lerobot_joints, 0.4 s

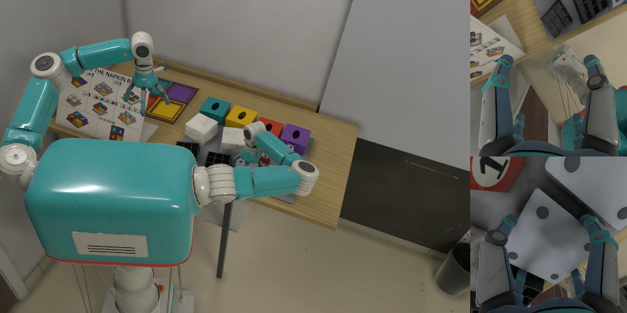R joints 32 69 -39 104 -107 86 58, 414 -411 854, 0 0 -100, -92 38 0, 119, tips 0 -67 124, 66 0 123, 0 66 123, -64 0 124. L joints 108 25 -65 78 -73 103 -11, 419 -12 1172, 0 0 -100, 0 -100 0, 126, tips 0 73 123, 73 0 123, 0 -73 123, -73 0 123. Torso joints 467. Base. Camera -695 -247 2023, 71 -7 -70, 0 -100 9
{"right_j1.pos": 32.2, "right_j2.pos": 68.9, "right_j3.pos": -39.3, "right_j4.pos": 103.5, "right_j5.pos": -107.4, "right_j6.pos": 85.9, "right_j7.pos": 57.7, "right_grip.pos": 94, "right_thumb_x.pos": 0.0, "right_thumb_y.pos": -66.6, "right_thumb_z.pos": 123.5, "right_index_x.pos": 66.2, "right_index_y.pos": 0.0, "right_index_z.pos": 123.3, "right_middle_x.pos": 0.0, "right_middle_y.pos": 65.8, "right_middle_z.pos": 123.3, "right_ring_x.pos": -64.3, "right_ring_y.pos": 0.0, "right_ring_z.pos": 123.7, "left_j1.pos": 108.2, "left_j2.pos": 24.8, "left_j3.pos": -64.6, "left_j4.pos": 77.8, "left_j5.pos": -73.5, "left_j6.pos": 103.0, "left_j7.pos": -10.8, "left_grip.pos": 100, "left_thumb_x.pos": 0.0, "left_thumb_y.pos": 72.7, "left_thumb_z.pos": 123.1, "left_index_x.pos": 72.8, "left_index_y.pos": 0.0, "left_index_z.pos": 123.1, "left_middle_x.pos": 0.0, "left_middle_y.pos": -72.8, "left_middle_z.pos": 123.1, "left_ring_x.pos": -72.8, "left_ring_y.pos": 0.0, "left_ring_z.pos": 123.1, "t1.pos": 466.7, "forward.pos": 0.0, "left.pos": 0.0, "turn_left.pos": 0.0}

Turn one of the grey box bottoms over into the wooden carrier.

{"right_j1.pos": 34.0, "right_j2.pos": 70.7, "right_j3.pos": -37.8, "right_j4.pos": 105.4, "right_j5.pos": -104.6, "right_j6.pos": 88.7, "right_j7.pos": 58.6, "right_grip.pos": 83, "right_thumb_x.pos": 0.0, "right_thumb_y.pos": -59.3, "right_thumb_z.pos": 125.0, "right_index_x.pos": 53.7, "right_index_y.pos": 0.0, "right_index_z.pos": 125.8, "right_middle_x.pos": 0.0, "right_middle_y.pos": 53.4, "right_middle_z.pos": 125.8, "right_ring_x.pos": -52.8, "right_ring_y.pos": 0.0, "right_ring_z.pos": 125.8, "left_j1.pos": 103.7, "left_j2.pos": 28.3, "left_j3.pos": -62.3, "left_j4.pos": 82.8, "left_j5.pos": -74.4, "left_j6.pos": 95.9, "left_j7.pos": -6.9, "left_grip.pos": 100, "left_thumb_x.pos": 0.0, "left_thumb_y.pos": 72.7, "left_thumb_z.pos": 123.1, "left_index_x.pos": 72.8, "left_index_y.pos": 0.0, "left_index_z.pos": 123.1, "left_middle_x.pos": 0.0, "left_middle_y.pos": -72.8, "left_middle_z.pos": 123.1, "left_ring_x.pos": -72.8, "left_ring_y.pos": 0.0, "left_ring_z.pos": 123.1, "t1.pos": 466.7, "forward.pos": 0.0, "left.pos": 0.0, "turn_left.pos": 0.0}
